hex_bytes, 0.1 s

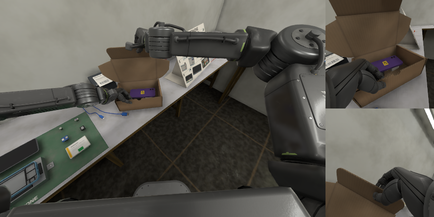R -104 193 478, -44 76 47, -12 -57 81, 13, tips 13 28 103, 18 53 105, 3 54 105, -11 55 102, -24 57 91. L -162 400 369, 54 84 5, 8 0 -100, 0, tips 13 -33 104, 19 -44 105, 3 -43 105, -9 -42 102, -23 -43 91. Base. Camera 469, 0 78 63, 100 0 0

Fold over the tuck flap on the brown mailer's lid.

800800800800800800C7A800800800800800800800800800800800800800800800800800800800800800FFF800800800800800800800800800800800800800800800800800800
